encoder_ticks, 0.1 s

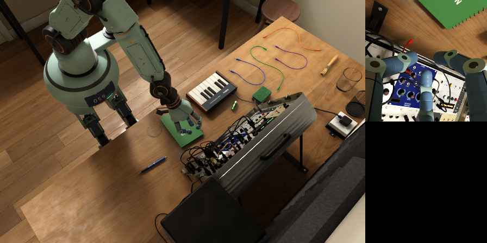R joints -17 30 120 -37 -5 -44, 492 175 132, 41 21 -89, -17 97 15, 25, tips 0 -22 147, 17 10 146, -17 10 147. Torso joints 292. Base. Camera 880 -187 1099, -39 31 -87, 66 75 -3
1858,2391,3413,1626,1993,1543,25,0,-22,147,17,10,146,-17,10,147,292,0,0,2048

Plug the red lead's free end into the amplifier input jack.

1873,2404,3436,1758,1913,1630,26,0,-21,147,18,11,147,-18,11,147,292,0,0,2048
